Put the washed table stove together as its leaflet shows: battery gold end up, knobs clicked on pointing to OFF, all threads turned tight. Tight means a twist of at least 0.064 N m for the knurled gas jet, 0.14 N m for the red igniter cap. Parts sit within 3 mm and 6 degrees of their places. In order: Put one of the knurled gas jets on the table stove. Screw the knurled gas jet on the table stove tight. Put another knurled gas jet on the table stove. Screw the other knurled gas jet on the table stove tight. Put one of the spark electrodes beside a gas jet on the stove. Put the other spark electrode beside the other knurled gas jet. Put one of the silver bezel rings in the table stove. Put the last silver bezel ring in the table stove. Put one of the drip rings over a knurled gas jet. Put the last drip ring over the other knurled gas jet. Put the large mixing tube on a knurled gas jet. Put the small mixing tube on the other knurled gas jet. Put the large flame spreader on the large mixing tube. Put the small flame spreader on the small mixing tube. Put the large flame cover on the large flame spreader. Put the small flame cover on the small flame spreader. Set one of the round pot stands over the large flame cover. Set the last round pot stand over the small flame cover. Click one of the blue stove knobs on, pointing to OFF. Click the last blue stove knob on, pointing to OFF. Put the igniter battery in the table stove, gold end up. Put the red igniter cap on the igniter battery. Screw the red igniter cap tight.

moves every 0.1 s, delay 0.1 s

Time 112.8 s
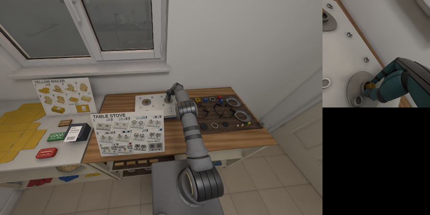C549 R519663426500600500465500594008t514525605i513554606m505537560e530589329 E494549

Rt488505500i512495500
Rt491507499i508494499
Rt499509499i501492499
Rt507511498i495489497
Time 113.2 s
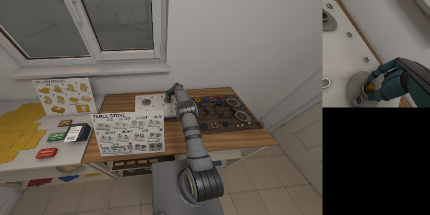C549 R519663426500600500465500594004t502527606i525551606m505537560e530589329 E494549

Rt510511498i493488496
Rt511507499i496492497
Ri496493498
Rt511507498i497492497
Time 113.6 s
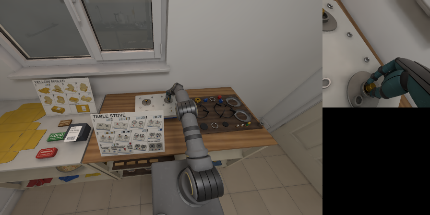C549 R519663426500600500465500594000t504532605i521546606m505537560e530589329 E494549

Ri496491496
Rt510510497i496491496
Rt510511496i496490496
Ri496490496
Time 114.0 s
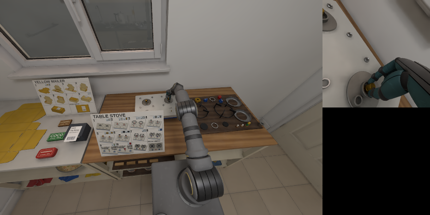C549 R519663426500600500465500594001t507529605i519548606m505537560e530589329 E494549

hold
Rt508513496i499488496
Rt503499500i499501500
Rt502496500i499504500
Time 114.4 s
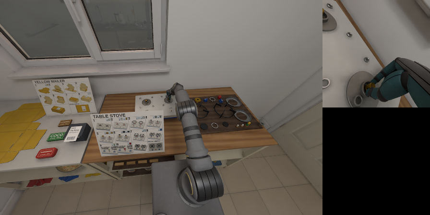C549 R519663426500600500465500594003t513528605i514550606m505537560e530590329 E494549

Ri499505500
Rt497497499i502503499
Rt492500500i508500500
Rt488504500i511496500
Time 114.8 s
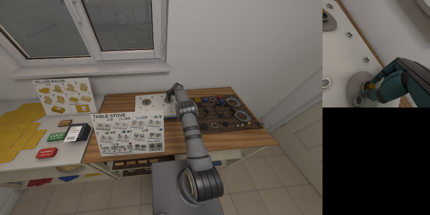C549 R519663426500600500465500594009t514524605i513554606m505537560e530589329 E494549

Rt489506500i510495500
Rt495508499i504493499
Rt504510499i498491498
Rt510512498i494488497
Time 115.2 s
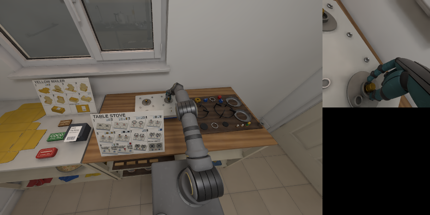C549 R519663426500600500465500594002t502529605i525549606m505537560e530589329 E494549

Rt512507499
hold
Ri496492497
Rt510508498
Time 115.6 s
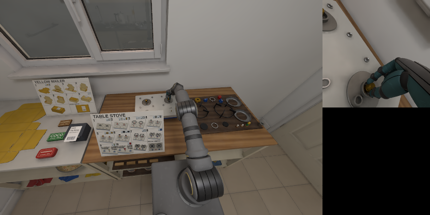C549 R519663426500600500465500594000t505531605i522546606m505537560e530589329 E494549

Rt510509497i495491496
Rt510511496
Ri496490496
Rt509513496i497489496
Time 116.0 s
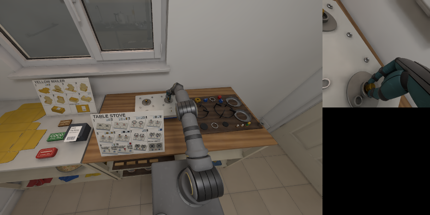C549 R519663426500600500465500594001t508529605i518548606m505537560e530589329 E494549

hold
Rt504500500i498501500
Rt503498500i499503500
Rt502496499i499505499
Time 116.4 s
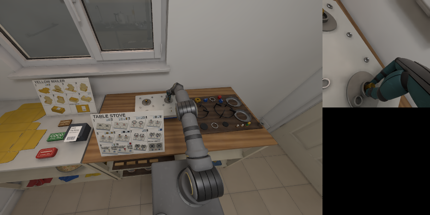C549 R519663426500600500465500594004t513528605i513550607m505537560e530589329 E494549

Rt500497499i501503499
Rt494498500i506502500
Rt489502500i510498500
Rt488505500i511495500
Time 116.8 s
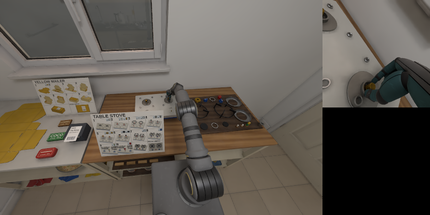C549 R519663426500600500465500594009t513524605i514554606m505537560e530589329 E494549

Rt493507500i507493500
Rt500509499i500492499
Rt508511498i495488497
Rt510512498i493488496
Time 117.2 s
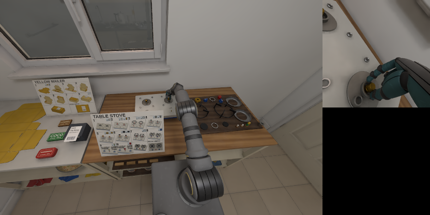C549 R519663426500600500465500594000t502530605i525548606m505537560e530589329 E494549

Rt510507499i495492497
Rt510507499
Ri497493497
R501500500t510509497i496492496
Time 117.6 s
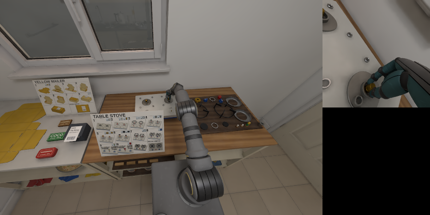C549 R519663426500600500465500594000t505531605i520546606m505537560e530589329 E494549

Rt510510496i496491496
Rt510511496i496490496
hold
Rt508513496
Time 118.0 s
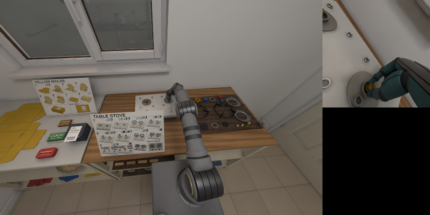C549 R519663426500600500465500594002t508529605i517549606m505537560e530590329 E494549

Ri500488496
Rt503499500i498502500
Rt502496500i498505500
hold
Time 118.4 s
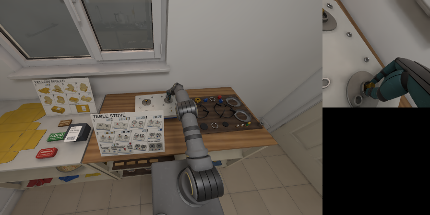C549 R519663426500600500465500594003t513528605i514550606m505537560e530590329 E494549

Rt496497499i503503499
Rt491500500i509499500
Rt488504500i512496500
Rt490506500i509494500
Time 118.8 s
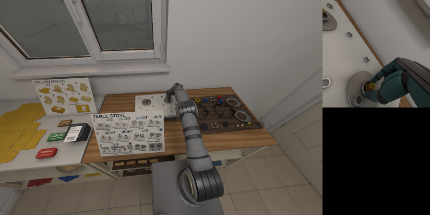C549 R519663426500600500465500594009t512524605i514554606m505537560e530590329 E494549

Rt497508499i503492499
Rt505511499i496490498
Rt510512498i494488497
Rt511507499i495492498
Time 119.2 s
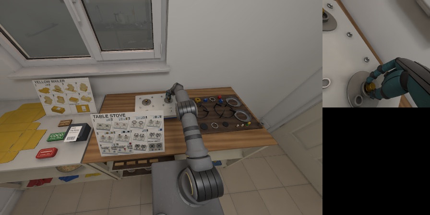C549 R519663426500600500465500594000t503531605i524546606m505537560e530590329 E494549

hold
Rt510507498
Rt510508497i496492496
Rt510510497i495491496
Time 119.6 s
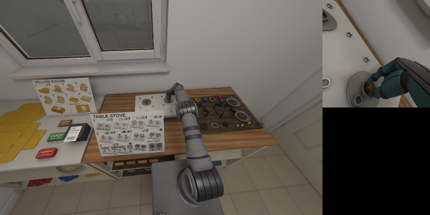C549 R519663426500600500465500594000t506530605i521546606m505537560e530589329 E494549

Rt510510496
Rt509512496i496490496
Rt509513496
Ri499488496
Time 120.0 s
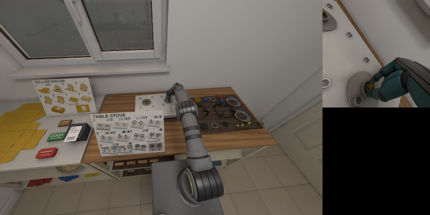C549 R519663426500600500465500594002t510528605i516549606m505537560e530590329 E494549

Rt503500500i498501500
Rt502497500i498504500
Rt502496499i499505499
Rt499497499i502503499
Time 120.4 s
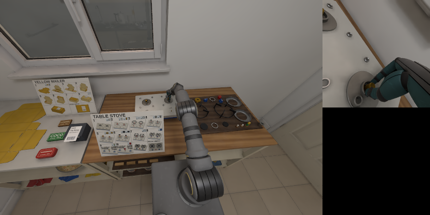C549 R519663426500600500465500594005t513527605i513552607m505537560e530590329 E494549

Rt493499500i507501500
Rt488503500i510497500
Rt488506500i510494500
Rt494507500i505493500
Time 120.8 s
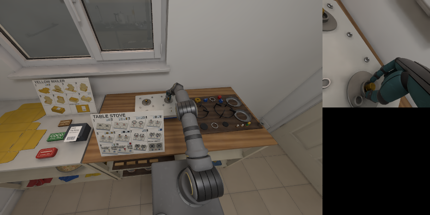C549 R519663426500600500465500594008t508525605i519554606m505537560e530590329 E494549

Rt502509500i499491499
Rt509511498i494488497
Rt510511498i494488496
Rt510507498i495493497
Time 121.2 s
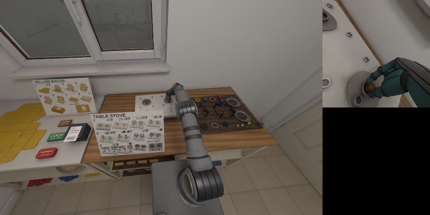C549 R519663426500600500465500594000t504532605i523545606m505537560e530590329 E494549

Rt510507499
Rt511508498
Rt510509497i496491496
Rt510510496
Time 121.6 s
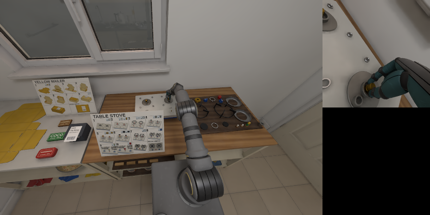C549 R519663426500600500465500594000t506530605i520547606m505537560e530589329 E494549

Rt509511496i496489496
Rt509513496
hold
hold
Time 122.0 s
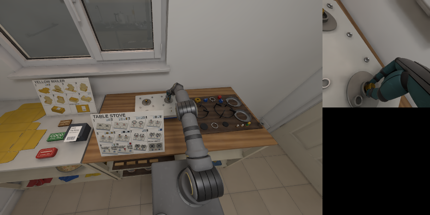C549 R519663426500600500465500594003t511528605i514550606m505537560e530590329 E494549

Rt502498499i499502499
Rt501496499i499505499
Rt500496499
Rt495498500i505502500
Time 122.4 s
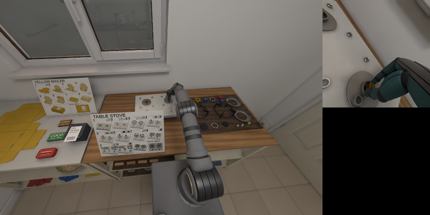C549 R519663426500600500465500594005t514527605i513551606m505537560e530590329 E494549

Rt490501500i510499500
Rt488505500i512495500
Rt491507500i508494500
Rt499508500i501492500
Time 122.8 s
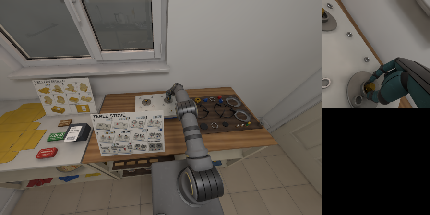C549 R519663426500600500465500594007t506525605i522553606m505537560e530590329 E494549

Rt506511499i495489498
Rt510512498i493487496
Rt510507499i495492497
Rt510507499
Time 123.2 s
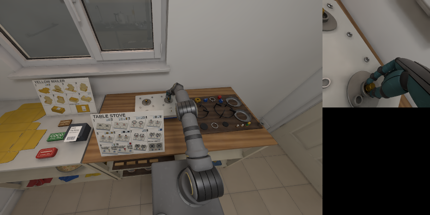C549 R519663426500600500465500594000t504532605i522545606m505537560e530589329 E494549

Rt510507498
Rt510509497i496492496
Rt510510497
Rt510510496i495490496
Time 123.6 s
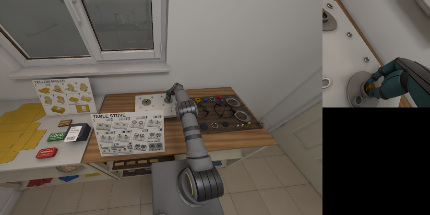C549 R519663426500600500465500594000t506530605i520547606m505537560e530590329 E494549

Rt510512496
hold
hold
Rt505499500i498502500
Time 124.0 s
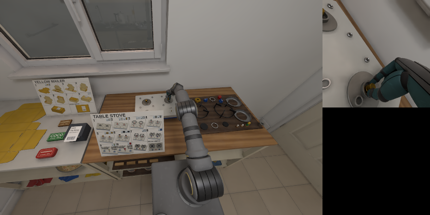C549 R519663426500600500465500594003t509528605i514549606m505537560e531590329 E494549

Rt506496500i498505500
Rt505496500
Rt499497500i503503500
Rt492500500i508500500
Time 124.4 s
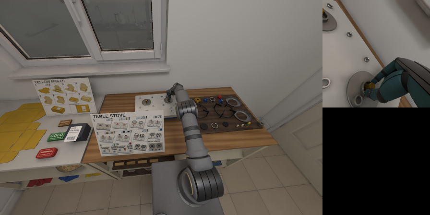C549 R519663426500600500465500594007t514525605i513553606m505537560e530590329 E494549

Rt488504500i511497500
Rt489506500i510494500
Rt495507499i504493499
Rt504510499i498490498
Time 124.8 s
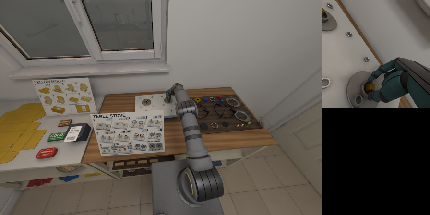C549 R519663426500600500465500594005t503527605i523552607m505537560e530590329 E494549

Rt510512498i494488496
Rt511507499i494491497
hold
Rt510507498
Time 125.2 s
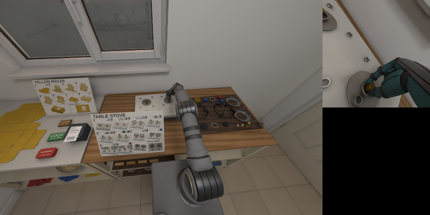C549 R519663426500600500465500594000t504532605i523545606m505537560e530590329 E494549

Rt511508498
Rt511509497i496492496
Rt512509497
Rt512510497i496491496
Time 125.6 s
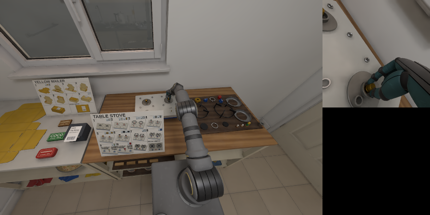C549 R519663426500600500465500594000t504531604i519547606m505537560e531590329 E494549

Ri497490496
Rt512511497
Rt510510497
Rt510505498i498496498
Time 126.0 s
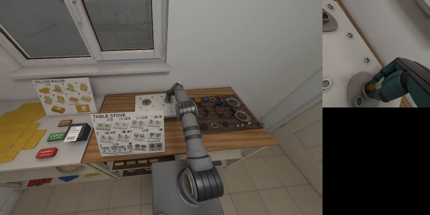C549 R519663426500600500465500594000t504530604i516548606m505537560e531590329 E494549

Rt510497500i497504500
Rt510494501i497507501
hold
Rt502497500i500503500
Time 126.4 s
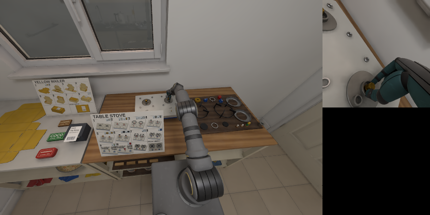C549 R519663426500600500465500594007t513525605i513553606m505537560e530590329 E494549

Rt499499500i501501500
Ri502501500
Rt500500501i499500500
Rt499500500i499500499m500500502
Ri499500499
hold
Rt500506500i501494500m500500501
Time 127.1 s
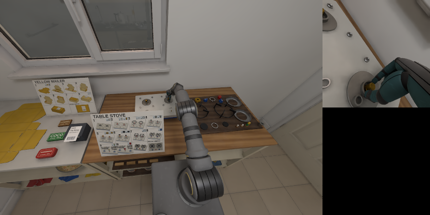C549 R519663426500600500465500594010t513523605i513554605m505537561e530590329 E494549

Ri500495500
R500500500499500500500t500506500i500494500
Rt500503499i500496499
Rt501509497i502490497m500500499
